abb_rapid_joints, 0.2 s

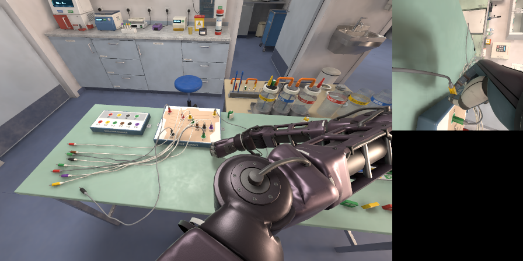R joints 83 129 -128 120 -17 23 10, 226 -408 896, 66 -26 -71, 37 93 0, 3, tips 13 29 104, 13 51 105, 6 37 57, -9 34 50, -18 34 46. Torso joints 692. Base. Head -56 48. Camera 92 -69 1412, 37 -56 -74, -83 -55 0
MoveAbsJ [82.9,129.2,-128.4,119.9,-17.3,23.0,10.0], vmax, fine, tool0;
g_MoveTo 2.5;
Set_thumb [12.5,28.7,103.9];
Set_index [13.4,50.7,104.7];
Set_middle [5.7,36.9,56.9];
Set_ring [-8.7,34.4,50.1];
Set_little [-17.7,33.8,45.7];
Set_torso [692.0];
Set_base [0.0,0.0,0.0];
Set_head [-56.5,47.6];

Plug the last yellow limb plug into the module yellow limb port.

MoveAbsJ [76.5,131.1,-120.5,123.4,-16.4,23.7,13.3], vmax, fine, tool0;
g_MoveTo 0.0;
Set_thumb [13.6,36.3,101.9];
Set_index [14.4,43.1,102.6];
Set_middle [5.7,36.9,54.9];
Set_ring [-8.7,35.4,48.6];
Set_little [-17.7,34.3,44.2];
Set_base [0.0,0.2,0.0];
